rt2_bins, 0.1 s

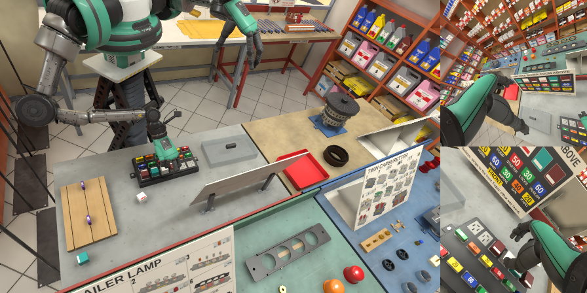R 381 -215 87, 0 -2 -100, 95 -33 0, 46, tips 15 16 124, 24 77 125, 6 77 125, -10 41 60, -22 40 55. L 490 -84 555, 0 0 -100, -100 0 0, 96, tips 15 12 123, 21 -106 124, 4 -106 125, -13 -107 122, -28 -104 102. Base. Camera 710 -684 871, -20 64 -74, 86 48 19

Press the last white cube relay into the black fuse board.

0 128 121 128 129 129 166 127 128 128 128 128 128 128 128 128 128 128 129 128 128 128 128 128 128 128 128 128 128 0 128 128 128 128 128 128 128 128 128 128 128 128 128 128 128 128 128 128
